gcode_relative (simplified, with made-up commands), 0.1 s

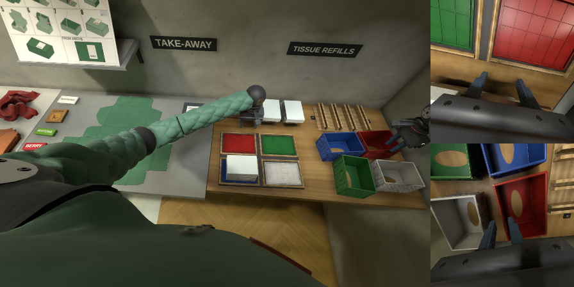R 763 -571 121, 0 0 -100, 94 34 0, 26. L 754 39 35, 0 0 -100, -24 97 0, 62. Base. Camera 130 16 825, 50 16 -85, 30 -95 -1

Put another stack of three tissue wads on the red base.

T2 G91 G1 X9.0 Y2.3 Z-0.4
